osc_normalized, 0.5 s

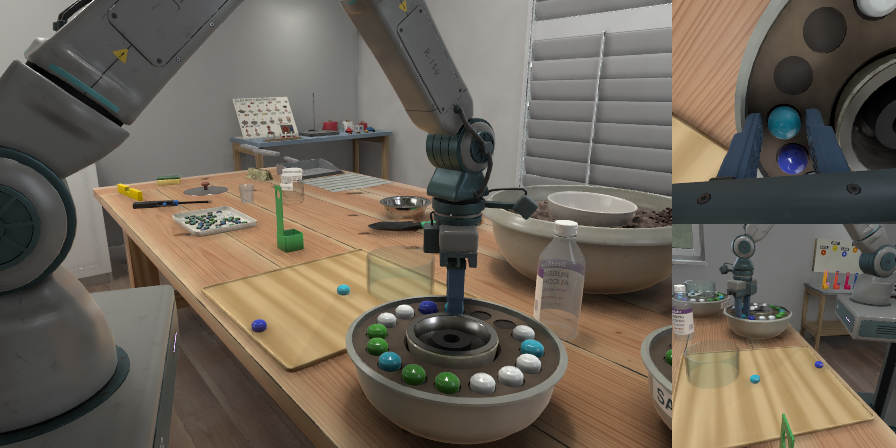R 553 148 96, 0 0 -100, -42 -91 0, 34. Camera 235 -447 398, 23 94 -27, 97 -25 -2

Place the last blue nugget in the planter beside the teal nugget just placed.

[-0.088, 0.059, 0.165, 0.000, 0.002, 0.115, 0.38]
